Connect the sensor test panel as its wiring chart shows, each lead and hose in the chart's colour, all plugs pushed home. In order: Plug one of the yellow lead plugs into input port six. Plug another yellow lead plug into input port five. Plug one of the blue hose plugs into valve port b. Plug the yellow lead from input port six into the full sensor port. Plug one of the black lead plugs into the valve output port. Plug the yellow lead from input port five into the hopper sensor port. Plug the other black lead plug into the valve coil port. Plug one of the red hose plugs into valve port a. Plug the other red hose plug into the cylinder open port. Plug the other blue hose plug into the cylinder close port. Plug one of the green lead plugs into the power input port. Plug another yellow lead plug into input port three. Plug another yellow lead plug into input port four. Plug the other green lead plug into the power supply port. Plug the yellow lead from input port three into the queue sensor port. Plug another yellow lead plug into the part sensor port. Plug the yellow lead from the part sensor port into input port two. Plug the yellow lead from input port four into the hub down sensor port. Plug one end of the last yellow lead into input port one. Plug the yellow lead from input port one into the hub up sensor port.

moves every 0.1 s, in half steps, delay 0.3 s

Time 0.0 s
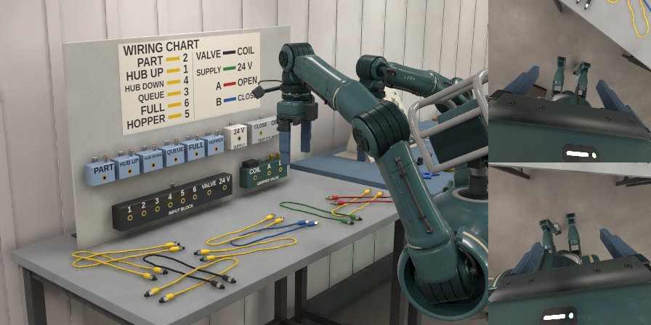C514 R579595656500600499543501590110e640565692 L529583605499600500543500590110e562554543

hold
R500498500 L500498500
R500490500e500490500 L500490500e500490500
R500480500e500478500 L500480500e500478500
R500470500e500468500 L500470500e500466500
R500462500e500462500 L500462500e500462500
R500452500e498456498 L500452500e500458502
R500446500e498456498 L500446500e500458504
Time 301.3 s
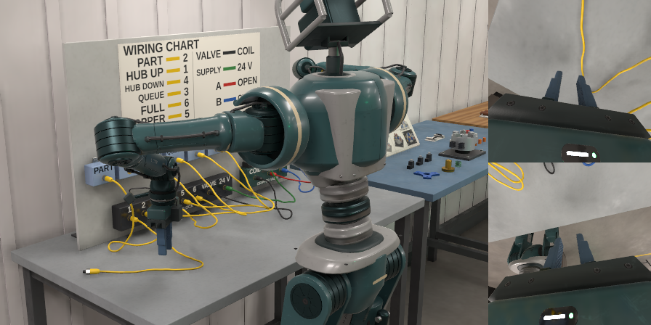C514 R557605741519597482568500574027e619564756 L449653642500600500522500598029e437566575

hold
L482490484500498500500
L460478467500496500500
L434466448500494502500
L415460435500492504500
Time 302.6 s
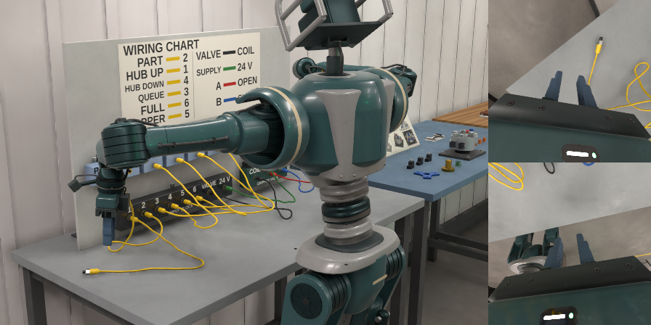C514 R557605741519597483568500574027e619565756 L412642632487599499492500600029e440564568

L481570538499484508500
L494556515
L502534502
hold
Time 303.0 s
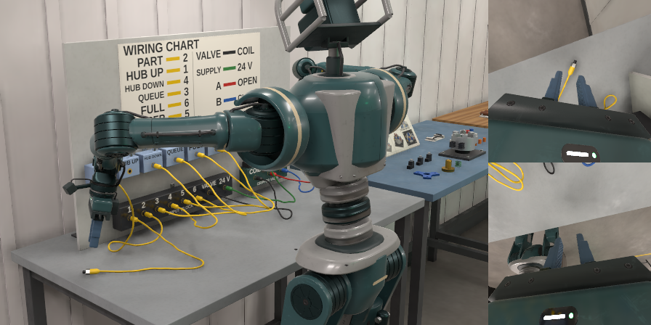C514 R557605741519597483568500574027e619564756 L401653648477597491469501595029e433567590

hold
hold
hold
L502508498500514500497
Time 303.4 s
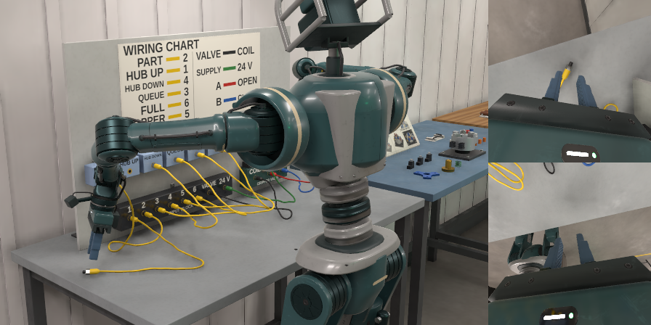C514 R557605741519597483568500574027e619564756 L401659649476597492468500595029e433569591

L504518497500526500500
L507522493500532500500
L505522493500530500500
L502530496500520500500
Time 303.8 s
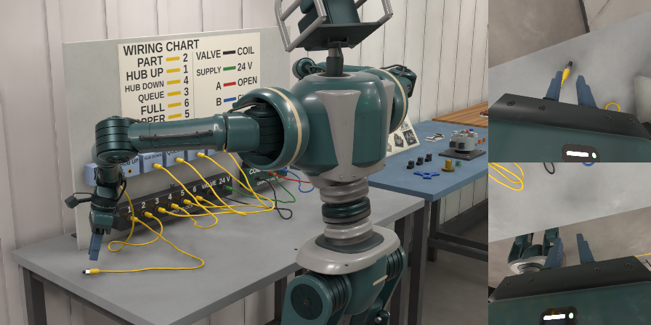C514 R557605741519597482568500574027e619564756 L402661649475597494477500597026e433570590

L502538498
L500536500
L500526500
L500514502
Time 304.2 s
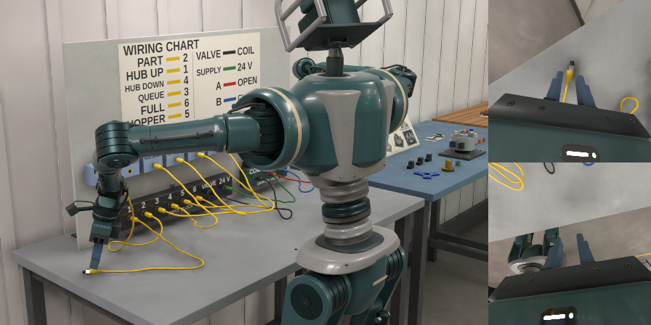C514 R557605741519597483568500574027e619564756 L402667648474597498492500600026e434572589

L500504500
L500504500500500500474
hold
hold
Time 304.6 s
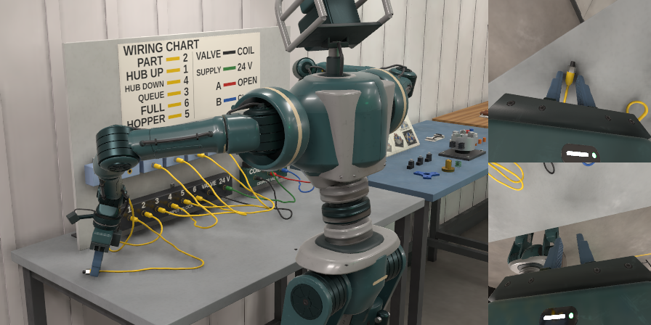C514 R557605741519597483568500574027e619564756 L402670648474597498491500600025e434574590

hold
hold
hold
hold
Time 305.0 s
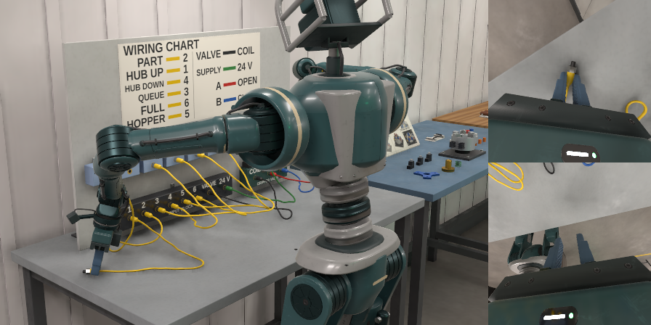C514 R557605741519597482568500574027e619564756 L402670648474597498492500600012e434574590

hold
L500474496e499482494
Re498498500 L500442498
L498402504500508500500
L499380506500518500500
L499368508500530500500
L499366510500542500500
